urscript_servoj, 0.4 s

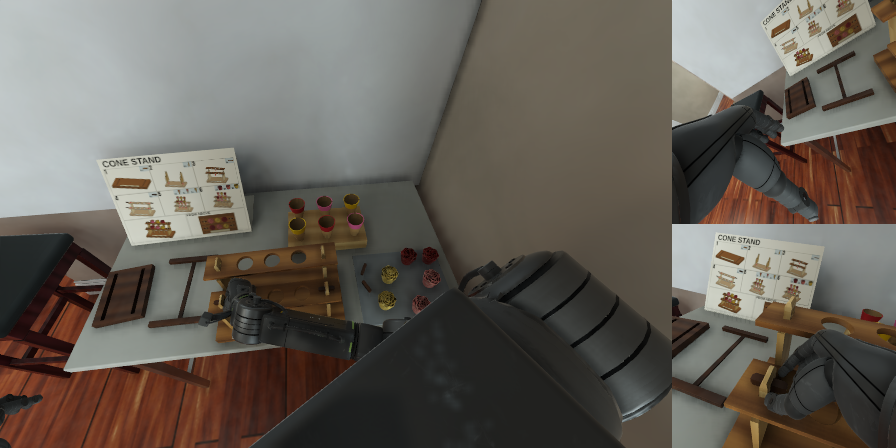R joints 8 4 -46 93 -28 -58 96, 484 41 137, 31 47 -82, 87 -50 5, 13, tips 13 20 104, 13 56 105, 6 35 61, -9 34 54, -18 33 49. L joints -32 56 18 134 40 -65 30, 377 350 262, 0 0 -100, -100 0 0, 81, tips 13 10 103, 18 -89 104, 3 -89 105, -11 -90 102, -24 -88 86. Torso joints 932. Base. Head -34 52. Camera 114 -41 775, 51 -35 -78, -57 -82 0
servoj([0.1411, 0.0754, -0.8005, 1.6289, -0.4802, -1.0190, 1.6770]) # right
rq_move(214) # right
set_thumb([0.013, 0.020, 0.104]) # right
set_index([0.013, 0.056, 0.105]) # right
set_middle([0.006, 0.035, 0.061]) # right
set_ring([-0.009, 0.034, 0.054]) # right
set_little([-0.018, 0.033, 0.049]) # right
servoj([-0.5506, 0.9788, 0.3186, 2.3319, 0.6985, -1.1263, 0.5165]) # left
rq_move(0) # left
set_thumb([0.013, 0.010, 0.103]) # left
set_index([0.018, -0.089, 0.104]) # left
set_middle([0.003, -0.089, 0.105]) # left
set_ring([-0.011, -0.090, 0.102]) # left
set_little([-0.024, -0.088, 0.086]) # left
set_torso([0.932])
set_base([0.000, 0.000, 0.0000])
set_head([-0.6016, 0.8993])

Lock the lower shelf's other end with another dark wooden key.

servoj([0.1582, 0.1276, -0.7987, 1.7784, -0.3820, -1.1150, 1.5871]) # right
rq_move(212) # right
set_thumb([0.012, 0.022, 0.105]) # right
set_middle([0.005, 0.036, 0.062]) # right
set_ring([-0.009, 0.034, 0.056]) # right
set_little([-0.017, 0.033, 0.050]) # right
servoj([-0.5501, 0.9789, 0.3182, 2.3334, 0.6976, -1.1277, 0.5177]) # left
set_base([0.000, 0.000, -0.0002])
set_head([-0.5988, 0.8999])
